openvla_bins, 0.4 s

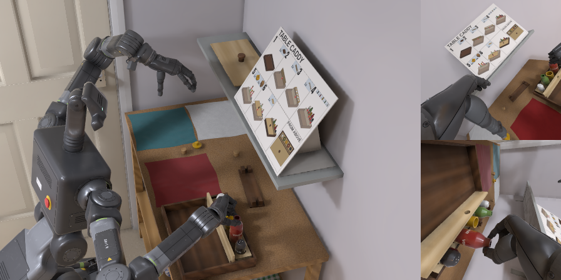R 82 251 1771, 73 36 59, -28 -63 73, 9, tips 16 29 124, 16 60 125, 7 45 63, -10 42 56, -22 42 51. L -115 -168 1872, 24 76 60, -97 12 23, 96, tips 15 12 123, 21 -106 124, 4 -106 125, -13 -107 122, -28 -104 102. Base. Camera 1468, 2 -77 -64

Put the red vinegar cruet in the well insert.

128 134 133 128 128 128 0 128 128 128 128 128 128 128 128 128 128 128 128 128 128 128 128 128 128 128 128 128 255 128 128 128 128 128 128 128 128 128 128 128 128 128 128 128 128 128 128
